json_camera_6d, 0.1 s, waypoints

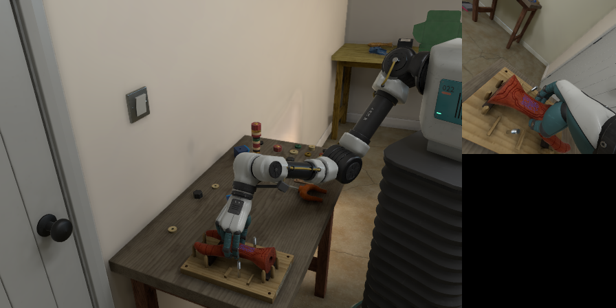R 18 252 1040, -1 90 44, -43 39 -81, 38, tips 15 20 124, 23 71 125, 7 74 125, -10 43 56, -22 42 51. Base. Camera 755, -4 -90 -44
{"arm": {"position": [0.018, 0.252, 1.040], "rotation": [0.902, 0.193, -0.387, -0.432, 0.391, -0.813], "gripper": 0.038, "thumb": [0.015, 0.020, 0.124], "index": [0.023, 0.071, 0.125], "middle": [0.007, 0.074, 0.125], "ring": [-0.010, 0.043, 0.056], "little": [-0.022, 0.042, 0.051]}, "base": [0.000, 0.000, 0.000]}

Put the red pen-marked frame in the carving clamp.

{"arm": {"position": [0.019, 0.261, 1.044], "rotation": [0.901, 0.181, -0.393, -0.433, 0.388, -0.814], "gripper": 0.024, "thumb": [0.019, 0.062, 0.107], "index": [0.021, 0.047, 0.117], "middle": [0.006, 0.053, 0.117], "ring": [-0.010, 0.043, 0.056], "little": [-0.022, 0.042, 0.051]}, "base": [0.000, 0.000, 0.001]}
